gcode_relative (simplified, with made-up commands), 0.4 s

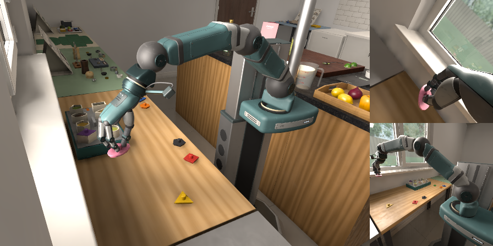R 281 -709 256, 0 0 -100, 28 -96 0, 8, tips 15 34 124, 24 56 125, 6 57 126. Base. Camera 866 -795 643, -80 37 -48, 39 92 5

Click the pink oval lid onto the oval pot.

G91 G1 X0.7 Y0.4 Z0.0 A0.0 B0.0 C0.0 S0.0
M100 (base) -1.1 0.0 -2.1
